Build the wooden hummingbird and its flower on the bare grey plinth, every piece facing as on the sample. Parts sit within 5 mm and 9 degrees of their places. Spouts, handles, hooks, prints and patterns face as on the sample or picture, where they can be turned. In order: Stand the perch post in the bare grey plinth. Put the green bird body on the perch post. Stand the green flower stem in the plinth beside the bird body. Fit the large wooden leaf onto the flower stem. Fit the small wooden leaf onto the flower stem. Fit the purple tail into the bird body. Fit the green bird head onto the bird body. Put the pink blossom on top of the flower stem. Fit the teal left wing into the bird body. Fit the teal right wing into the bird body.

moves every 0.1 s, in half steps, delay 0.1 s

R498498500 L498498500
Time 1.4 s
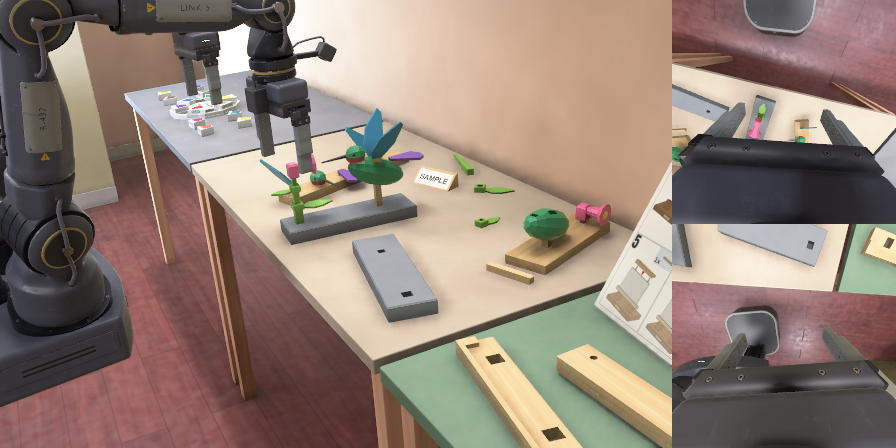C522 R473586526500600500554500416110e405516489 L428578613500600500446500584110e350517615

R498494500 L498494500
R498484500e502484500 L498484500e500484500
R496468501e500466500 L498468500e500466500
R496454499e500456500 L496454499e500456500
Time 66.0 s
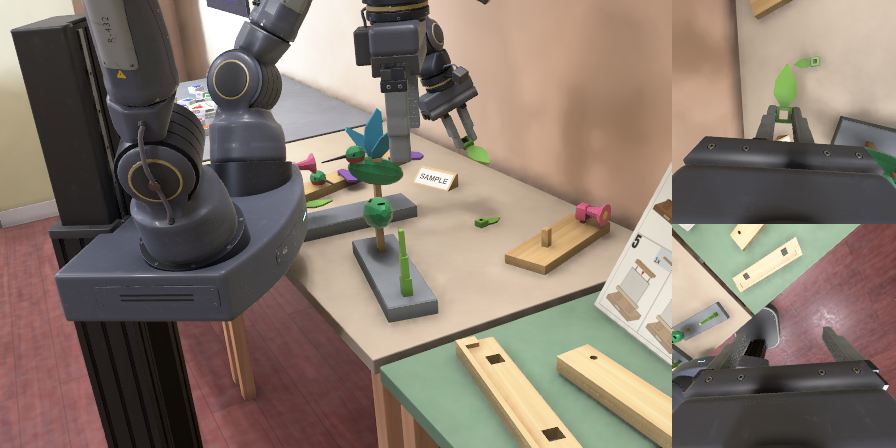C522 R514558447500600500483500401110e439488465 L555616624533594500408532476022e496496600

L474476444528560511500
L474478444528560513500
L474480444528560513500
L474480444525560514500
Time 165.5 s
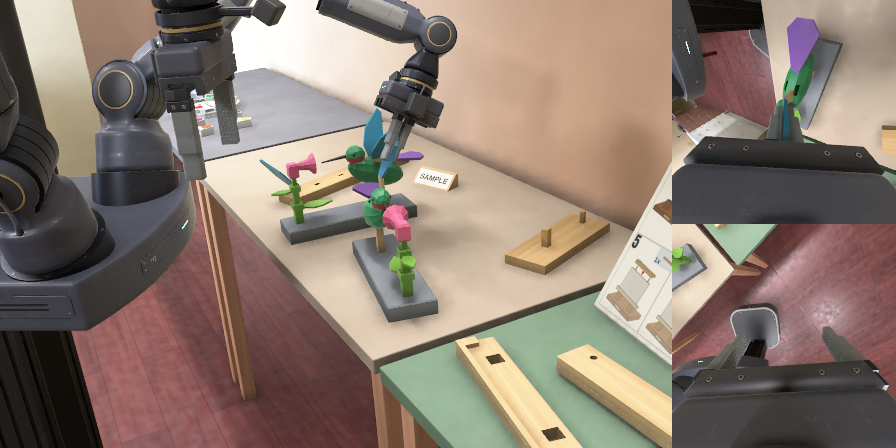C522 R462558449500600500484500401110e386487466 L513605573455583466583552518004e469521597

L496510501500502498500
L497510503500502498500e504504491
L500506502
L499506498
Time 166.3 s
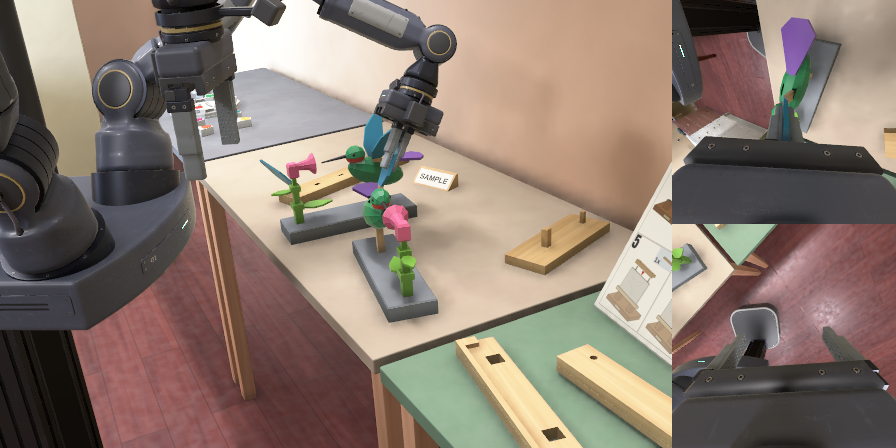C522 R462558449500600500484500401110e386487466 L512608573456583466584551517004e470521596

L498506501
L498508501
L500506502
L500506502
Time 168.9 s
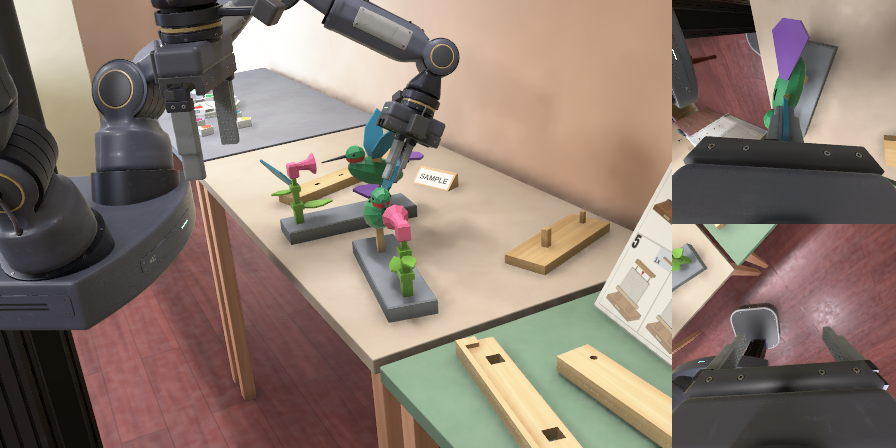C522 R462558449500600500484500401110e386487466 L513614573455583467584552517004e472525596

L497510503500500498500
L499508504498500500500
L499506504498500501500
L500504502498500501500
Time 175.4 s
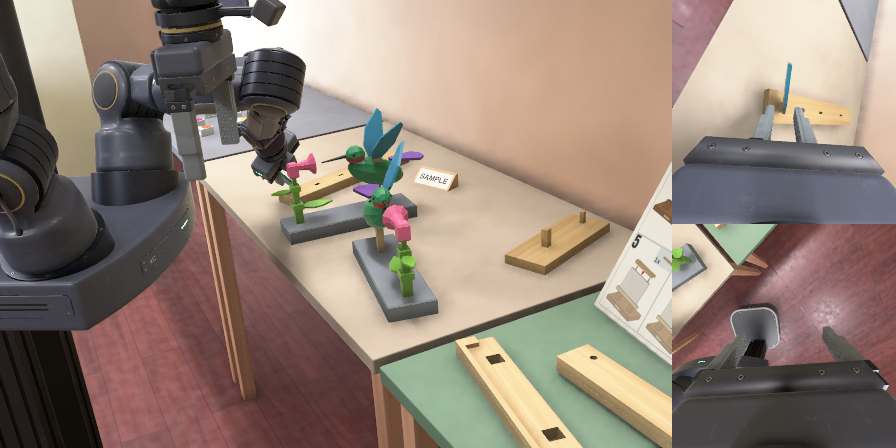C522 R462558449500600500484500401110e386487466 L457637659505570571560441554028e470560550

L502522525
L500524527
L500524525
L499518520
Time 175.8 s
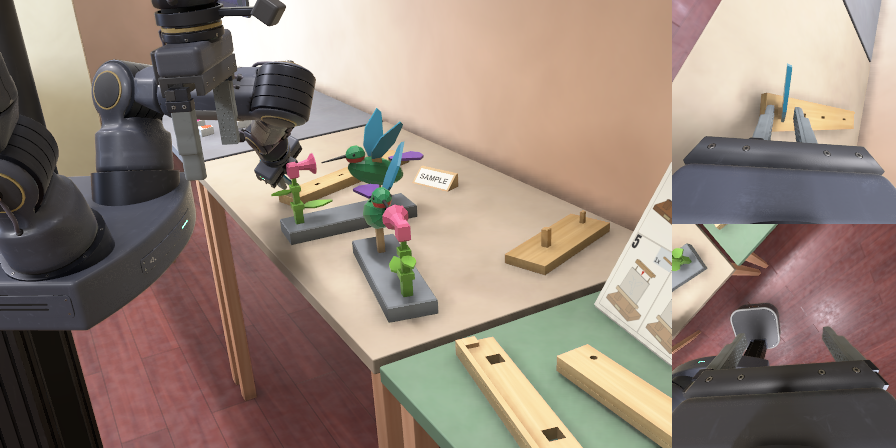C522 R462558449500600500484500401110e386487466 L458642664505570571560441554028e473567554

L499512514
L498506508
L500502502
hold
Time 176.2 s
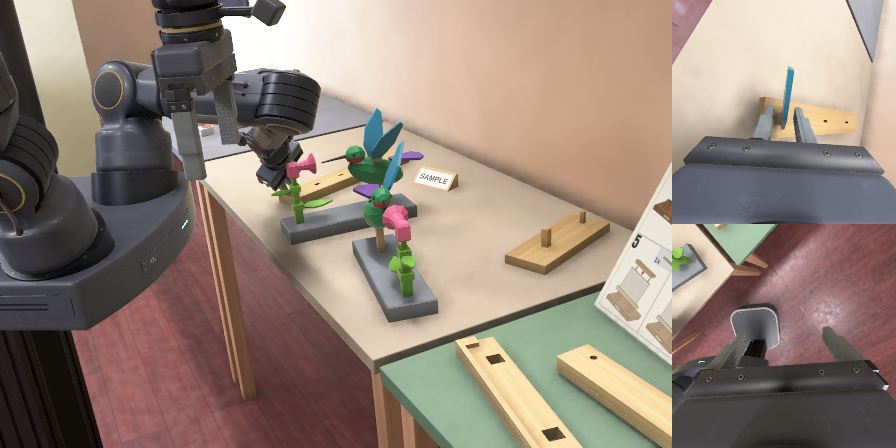C522 R462558449500600500484500401110e386487466 L458643666505570571560441554028e474570556

hold
hold
L500500502500500500472
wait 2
L498498500
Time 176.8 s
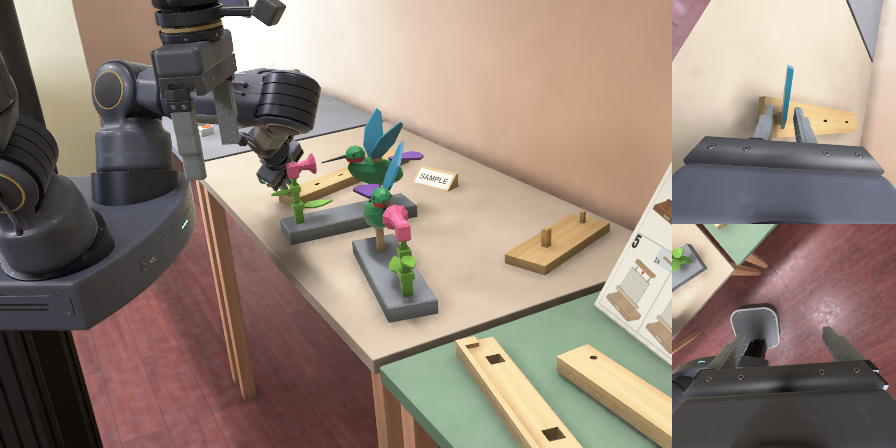C522 R462558449500600500484500401110e386487466 L458643666505570571560441554019e474569556

hold
hold
L498500501
hold
L498498501500500502500
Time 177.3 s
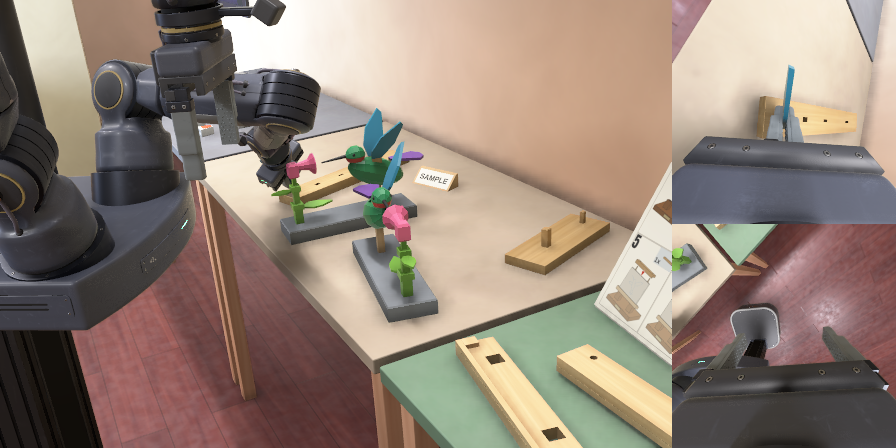C522 R462558449500600500484500401110e386487466 L458643665505570571560441554003e474569556

L500492502497500505500
L501480502494500507500
L500466502e505442514
L500452500498500501500e498436510
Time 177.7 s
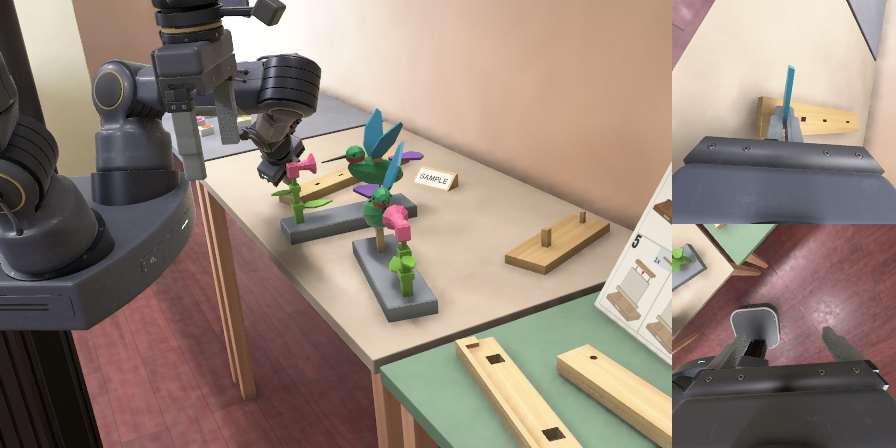C522 R462558449500600500484500401110e386487466 L458639666503572569562445555003e475560559

L500440498e491424504
L505428489500502502500
L511412472500504502500
L519408453500508500500
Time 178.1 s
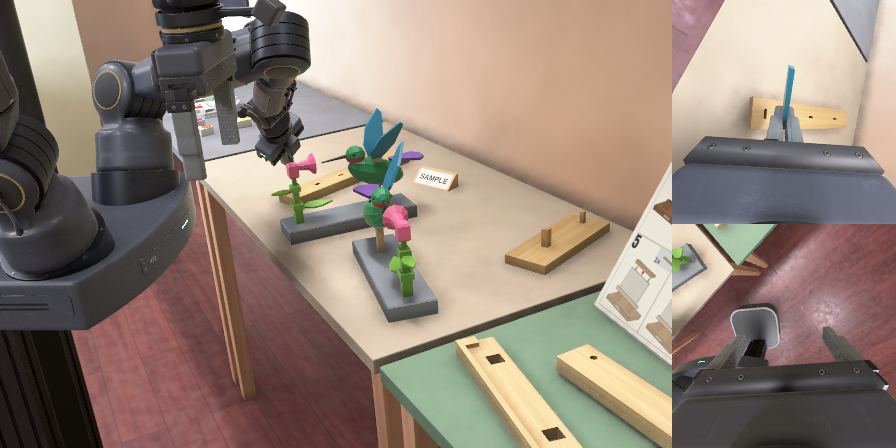C522 R462558449500600500484500401110e386487466 L460625663503573568564446555003e470538559

L527412439498512500500
L531426429498514500500
L538432419498514500500
L541442413500514500500
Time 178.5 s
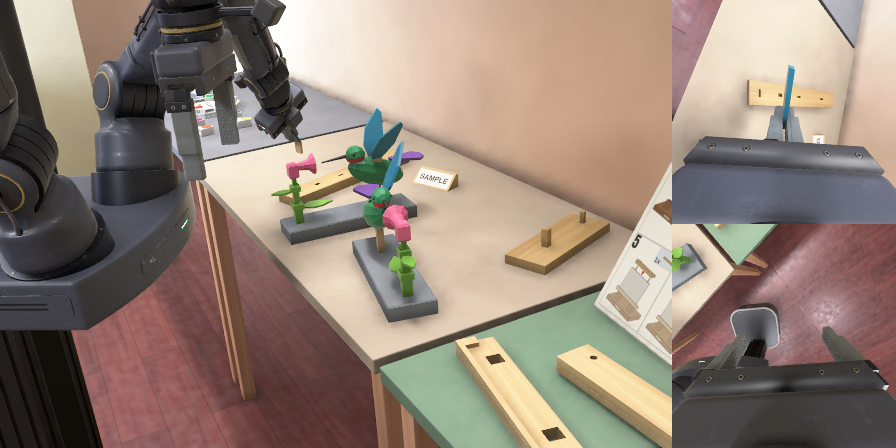C522 R462558449500600500484500401110e386487466 L466608648510574567569446549003e445503564

L545448406500518500500
L544456402500518502500
L544462402498518501500
L547468398498518500500
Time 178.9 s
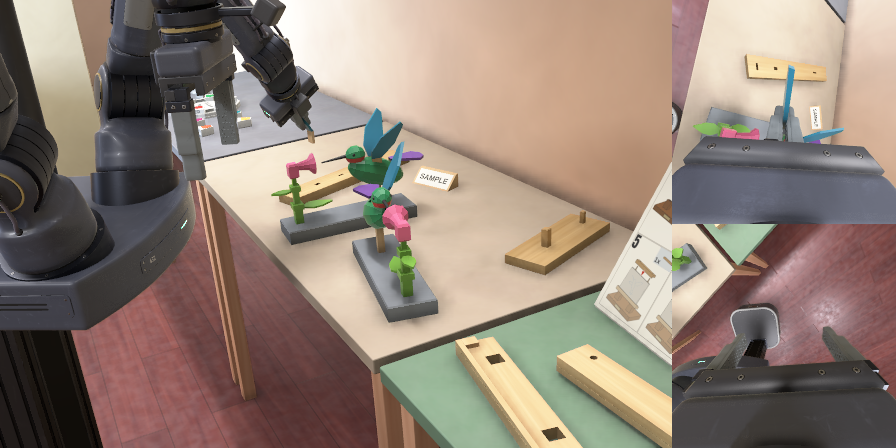C522 R462558449500600500484500401110e386487466 L476599628518574565575447540003e426490571

L549474399500518498500
L550480397500518498500
L548486394500520500500
L548492394500518500500
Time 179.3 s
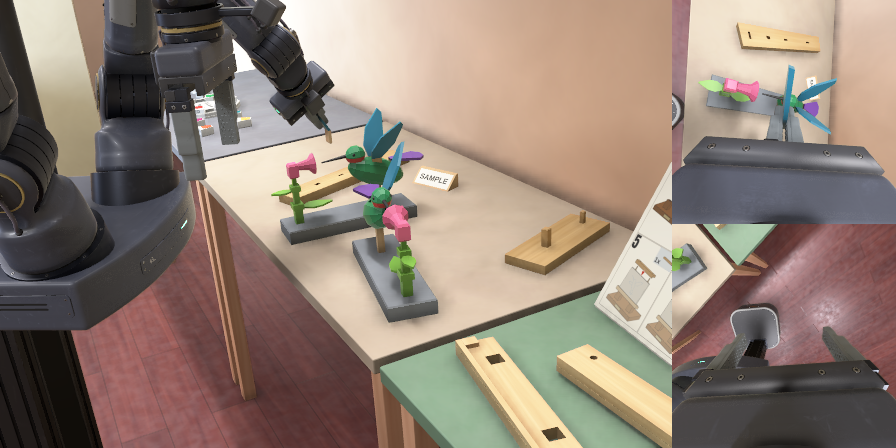C522 R462558449500600500484500401110e386487466 L486594606527574562579447529003e421490568

L548500396500516500500
L550512397500516498500
L547524398502516499500
L540538413502512499500
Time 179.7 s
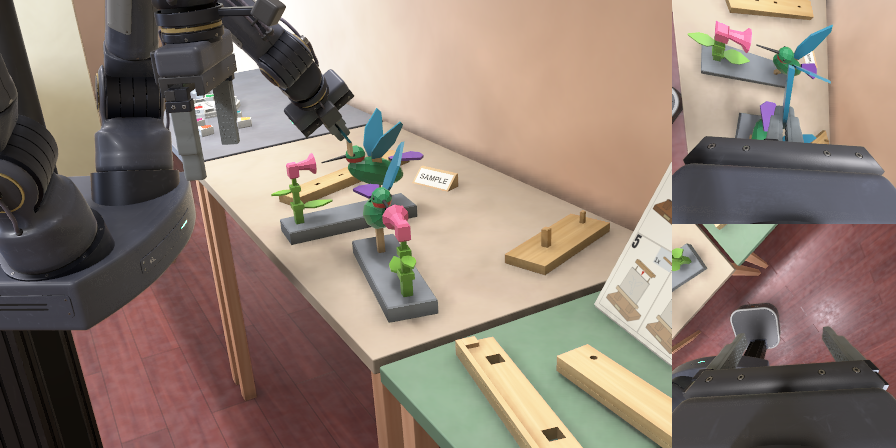C522 R462558449500600500484500401110e386487466 L496596583534573560582446519003e425495558

L530550433500508500500
L521554456
L509542480498502500500
L501526494
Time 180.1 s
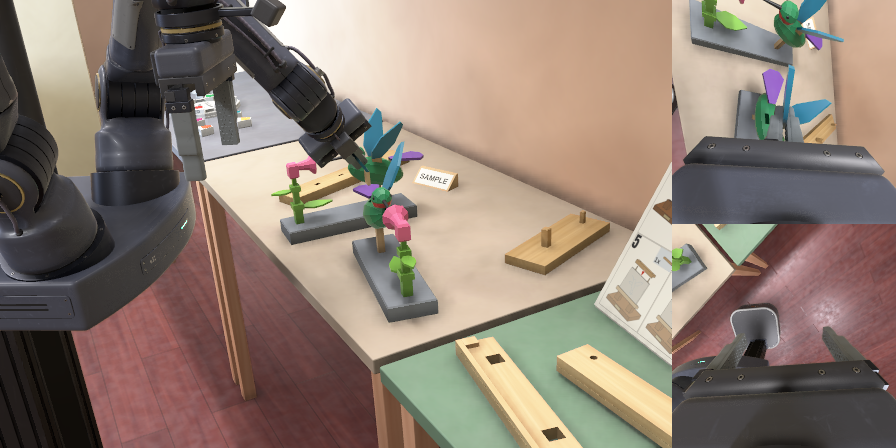C522 R462558448500600500484500401110e386487466 L501606573536572559582446516003e431504548

L500510502
hold
hold
hold
hold
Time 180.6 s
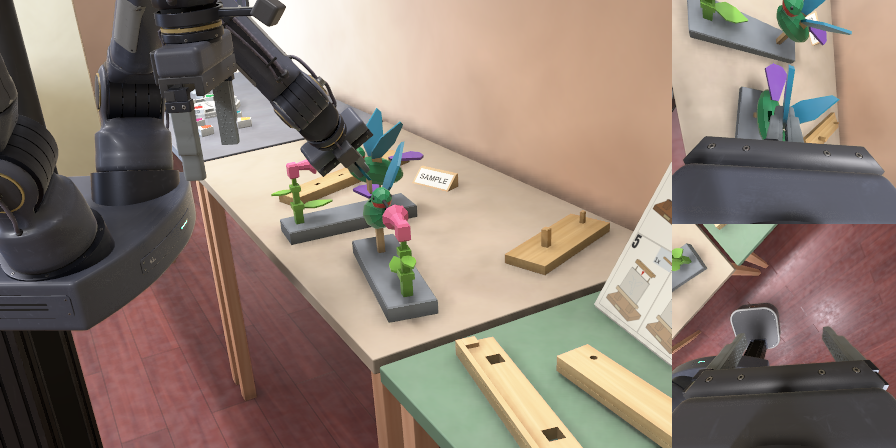C522 R462558449500600500484500401110e386487466 L502608572536573558582446516003e431504547

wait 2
L497504503
L497508505
L497512505500498500500
L497510505
L497510503
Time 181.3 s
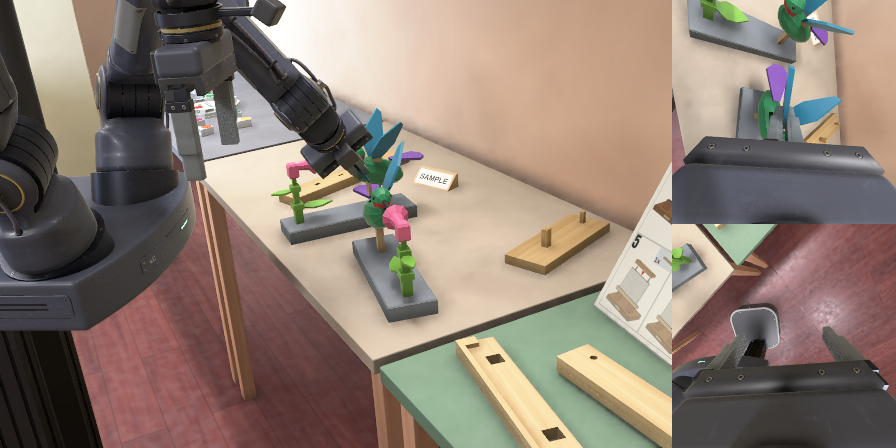C522 R462558449500600500484500401110e386487466 L501610573536573559582446517003e432506546

L497508503
L500506502
L502502500
L502502499
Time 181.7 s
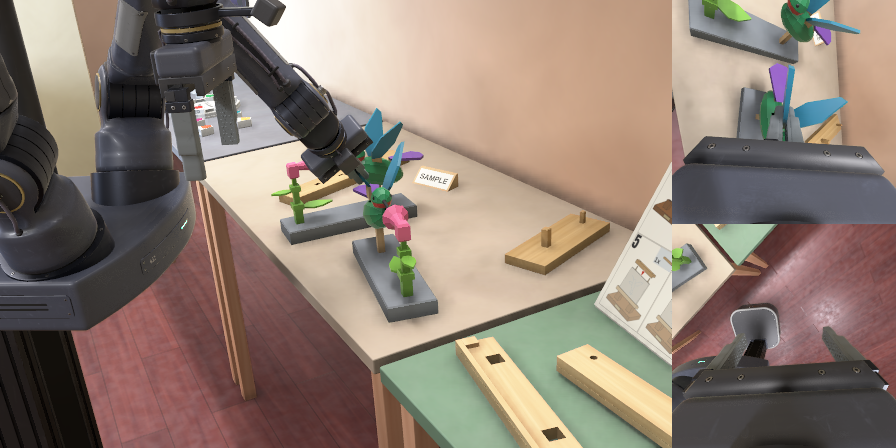C522 R462558449500600500484500401110e386487466 L501612573536573559582446517003e433507546

L502504499
L500506500
L500506502
L497506503
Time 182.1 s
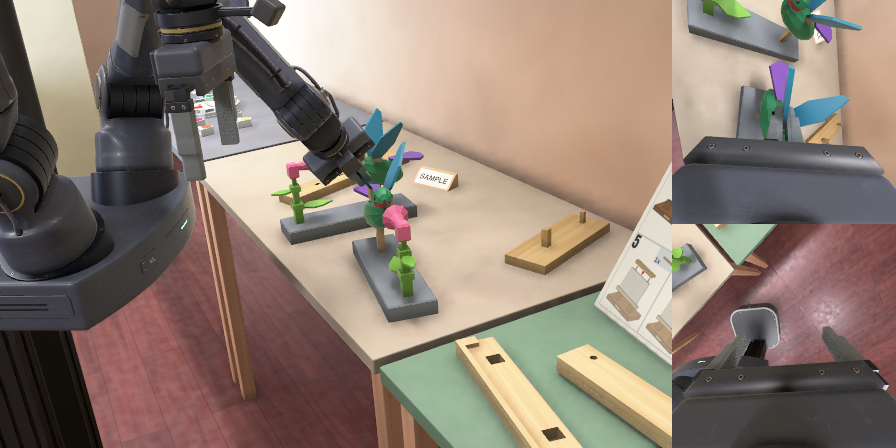C522 R462558449500600500484500401110e386487466 L502613573536573559582446517003e434508545

L497506503
hold
L497504503
L497502503
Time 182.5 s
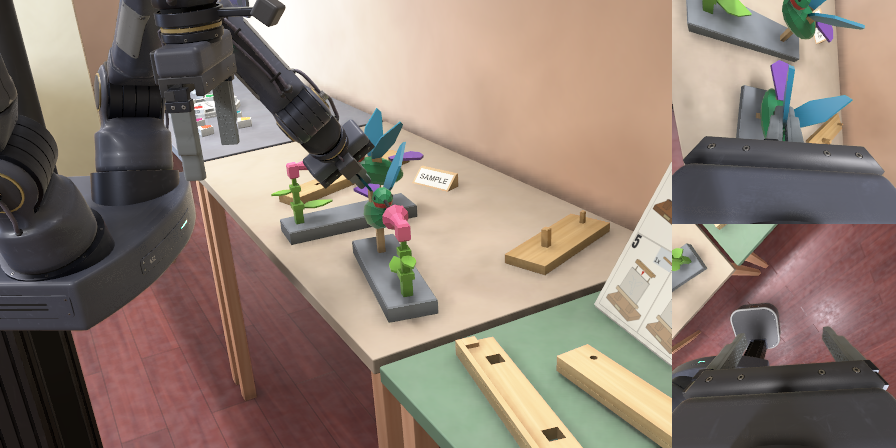C522 R462558449500600500484500401110e386487466 L502613573536572559582445517003e434508544

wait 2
L497504505500498500500
L495510505
L497518505
L497524505
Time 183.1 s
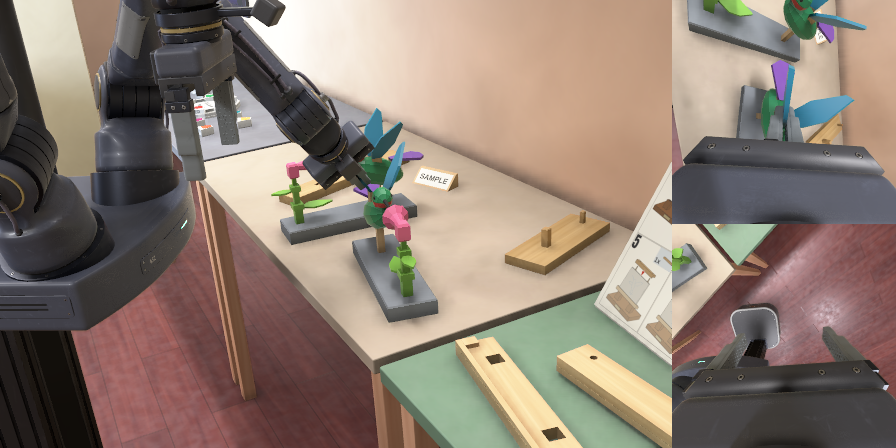C522 R462558449500600500484500401110e386487466 L501614573536572559582445517003e434509543

L497522503
L497516503500500502500
hold
hold
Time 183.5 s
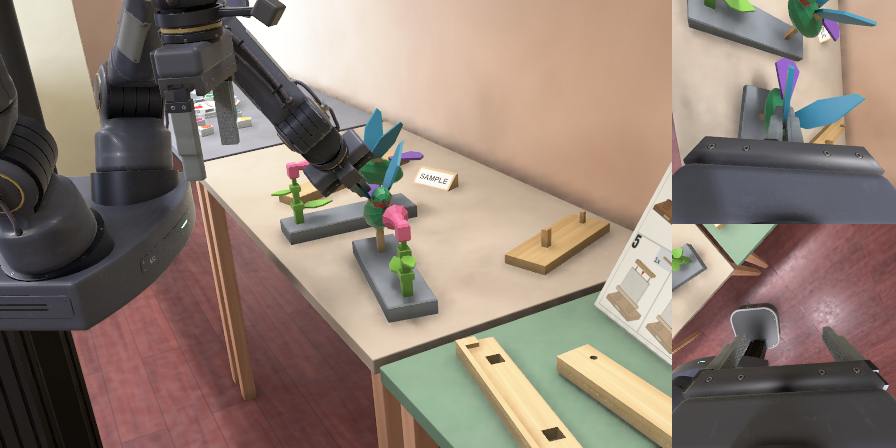C522 R462558449500600500484500401110e386487466 L501617573536572559582445517003e435511542

hold
L499506504500502502500
L500504502
L500502502500502500500
hold
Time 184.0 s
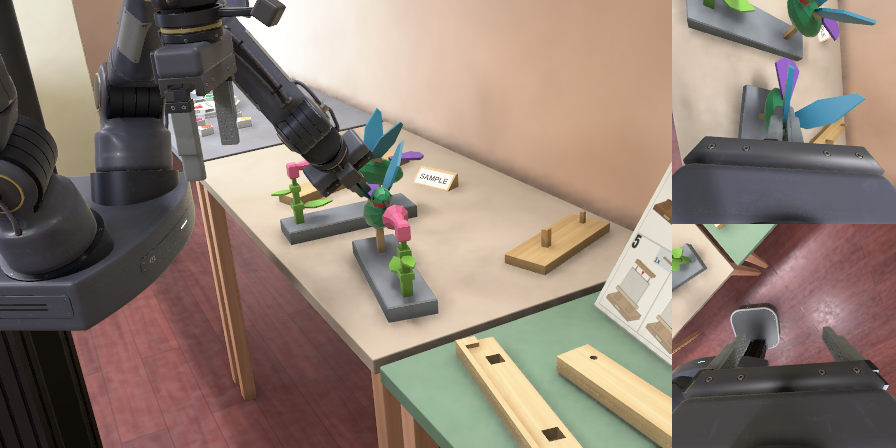C522 R462558449500600500484500401110e386487466 L501617573536572559582445516003e435511542

hold
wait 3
L497502503500500502540
L497500503500500502540
L497500503500500500540
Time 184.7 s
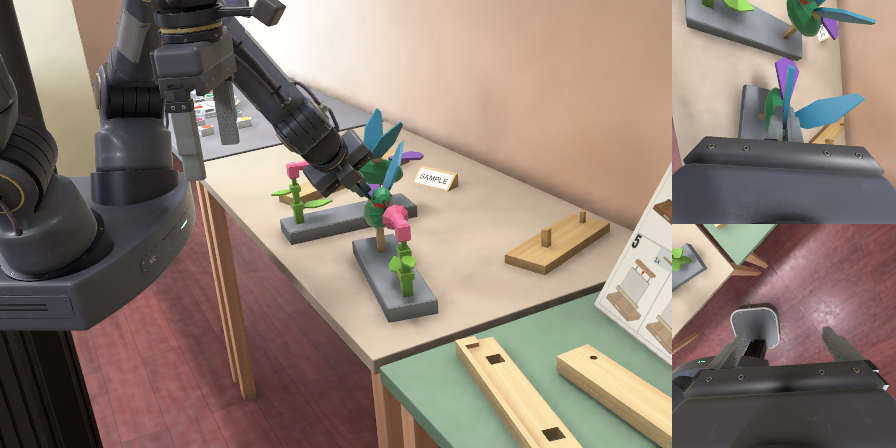C522 R462558449500600500484500401110e386487466 L501617573536572559582445516003e435511542

L497500503500500500540
L498500501500500500540
L498498501500500500533
L495492497
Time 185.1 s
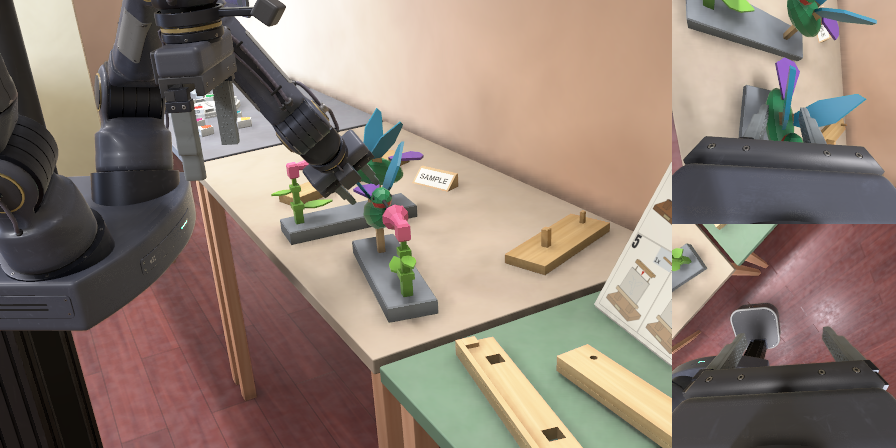C522 R462558449500600500484500401110e386487466 L501618573536572559582445516058e435511542

L490484489
L485470478
L479458468
L475450465
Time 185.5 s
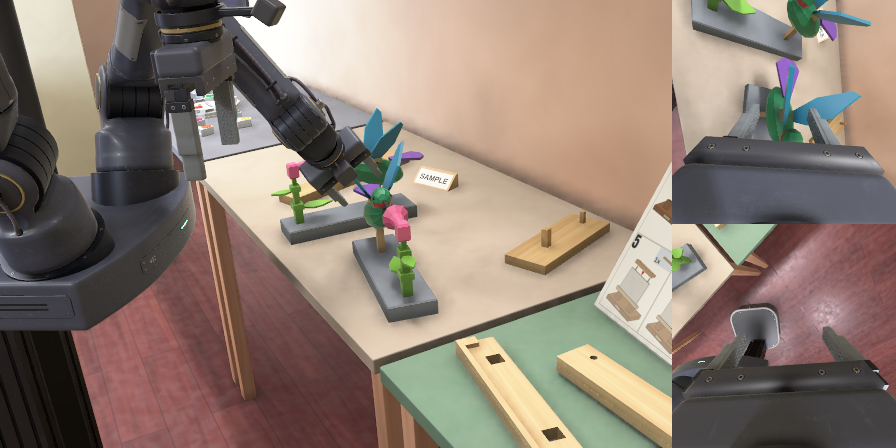C522 R462558449500600500484500401110e386487466 L499613569537572559582445516069e430507543

L477442468
L480426471e460462527
L482414473e457460533
L481418475
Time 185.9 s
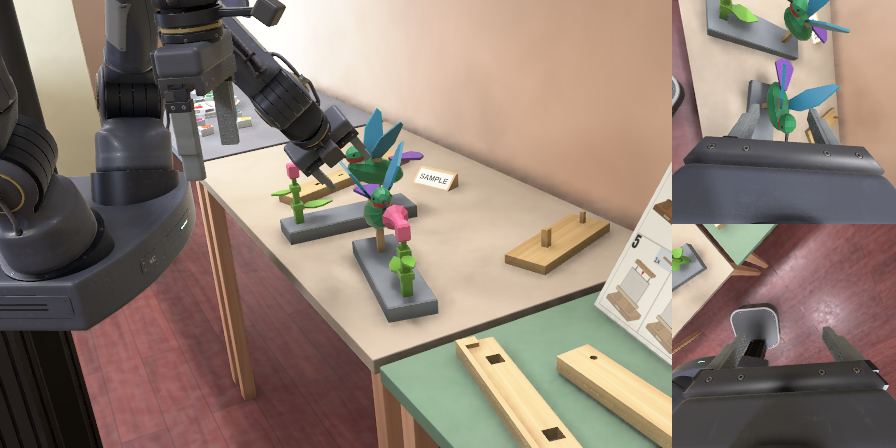C522 R462558449500600500484500401110e386487466 L495599562537572559582445516069e422499549

L483428477
L486452482
L490470489
L493486496
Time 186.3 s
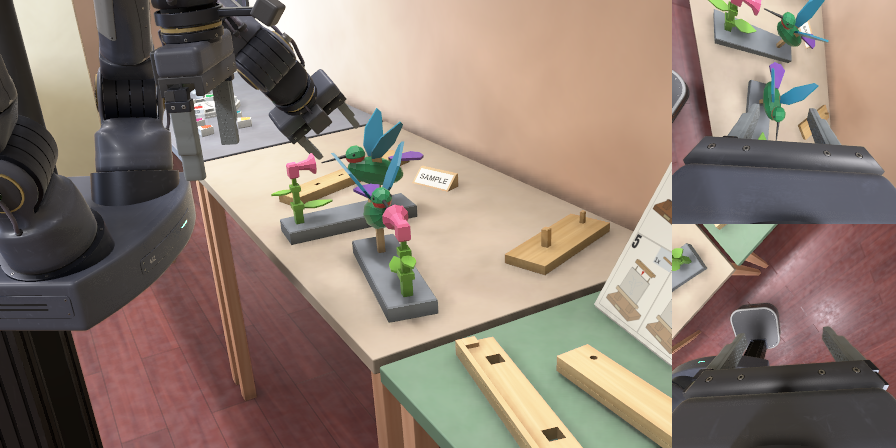C522 R462558449500600500484500401110e386487466 L492586557536572559582445516069e417495554

hold
hold
hold
hold
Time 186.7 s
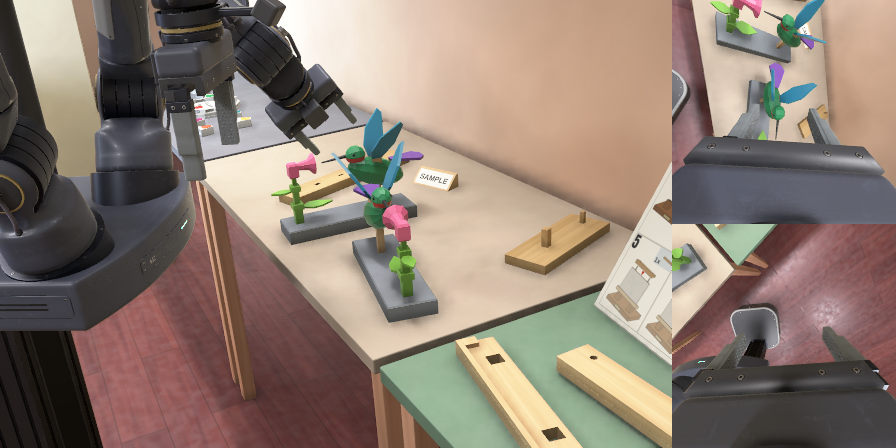C522 R462558449500600500484500401110e386487466 L491585557536572559582445516069e417495554

hold
hold
L499500504
hold
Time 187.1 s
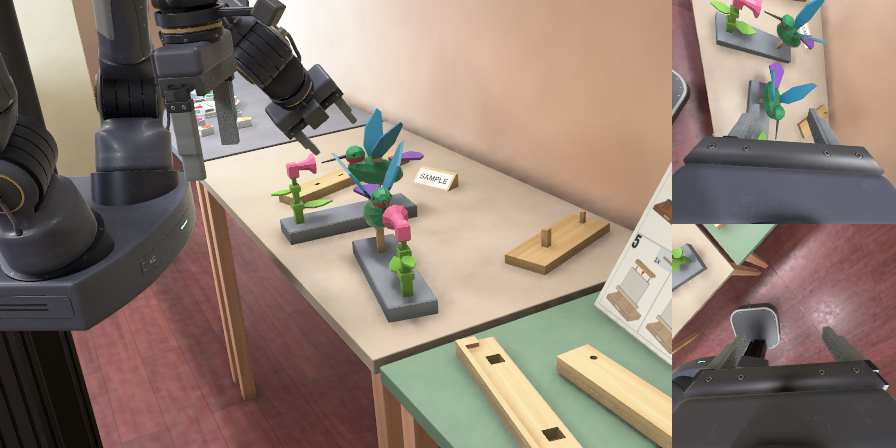C522 R462558449500600500484500401110e386487466 L491585557536572559582445516069e417495554

hold
